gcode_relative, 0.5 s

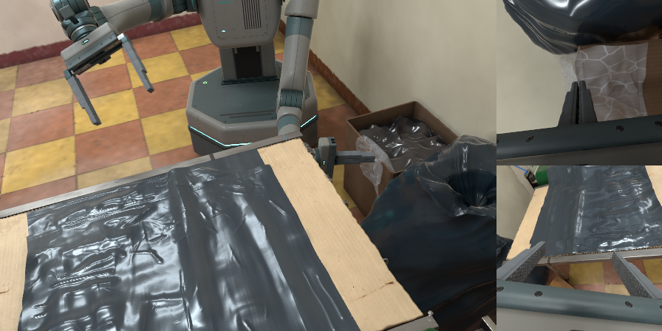R 912 -236 793, 66 42 -62, 23 -90 -37, 128. L 620 384 342, -4 99 -10, 6 -10 -99, 2. Camera 1804 89 1327, -77 -6 -64, 0 100 -10

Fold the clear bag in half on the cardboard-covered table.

T1 G91 G1 X0.5 Y0.0 Z0.6
T2 G91 G1 X4.7 Y-15.3 Z78.0 A-19.2 B-5.3 C0.8 S3.2
